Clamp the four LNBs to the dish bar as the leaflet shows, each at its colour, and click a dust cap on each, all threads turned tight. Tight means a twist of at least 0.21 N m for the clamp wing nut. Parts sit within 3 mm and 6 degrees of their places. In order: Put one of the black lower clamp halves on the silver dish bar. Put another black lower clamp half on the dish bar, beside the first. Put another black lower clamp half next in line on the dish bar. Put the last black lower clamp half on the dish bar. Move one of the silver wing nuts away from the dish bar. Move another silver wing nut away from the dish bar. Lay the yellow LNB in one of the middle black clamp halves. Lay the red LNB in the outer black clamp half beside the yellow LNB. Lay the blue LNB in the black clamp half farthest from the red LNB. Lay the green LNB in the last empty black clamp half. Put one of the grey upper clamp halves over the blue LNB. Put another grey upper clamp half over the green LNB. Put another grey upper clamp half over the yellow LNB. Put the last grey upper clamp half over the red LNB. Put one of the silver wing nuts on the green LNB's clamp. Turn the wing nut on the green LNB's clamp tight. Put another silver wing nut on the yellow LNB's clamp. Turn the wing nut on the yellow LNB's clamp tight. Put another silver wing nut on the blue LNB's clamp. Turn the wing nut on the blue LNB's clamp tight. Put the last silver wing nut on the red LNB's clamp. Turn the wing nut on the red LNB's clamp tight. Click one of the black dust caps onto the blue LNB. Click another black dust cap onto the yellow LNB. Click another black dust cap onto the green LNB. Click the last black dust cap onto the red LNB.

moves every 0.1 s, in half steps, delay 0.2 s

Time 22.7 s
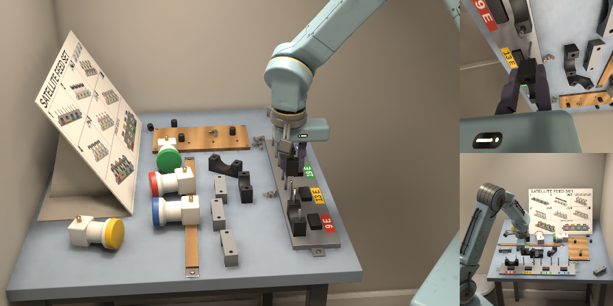C529 R527645496500600500400500495023e581535478

hold
R500510500
R500520500
R500528500
R500532500
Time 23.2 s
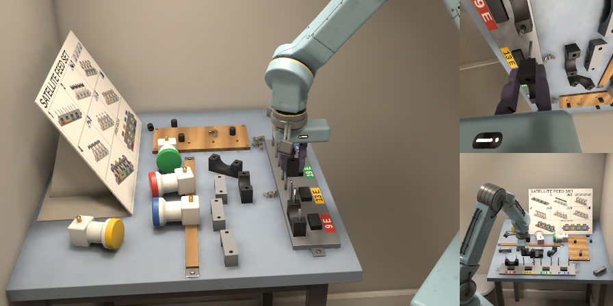C529 R527647496500600500400500495023e580536478

R500542500
R500552500
R500550500
R500540500
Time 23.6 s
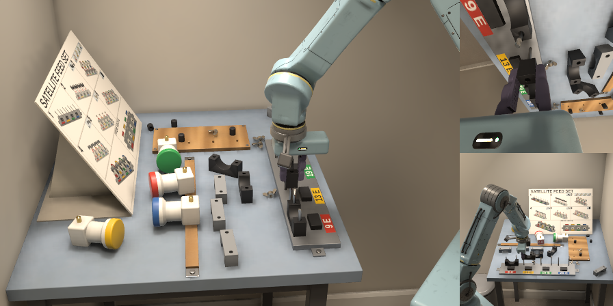C529 R528654496501600500400501495023e576539481

R500530500
R500520500
hold
hold
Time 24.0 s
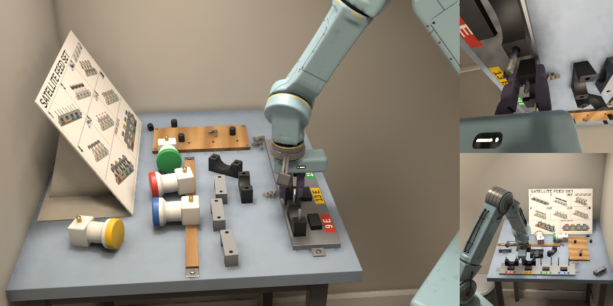C529 R528663496500600500400500495023e570544483

R497504500500498500510
R497504500500498500508
R497502500
hold
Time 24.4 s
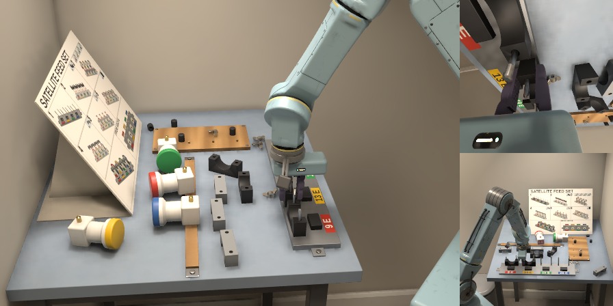C529 R527664496501600501400501494024e570545483

hold
hold
hold
hold
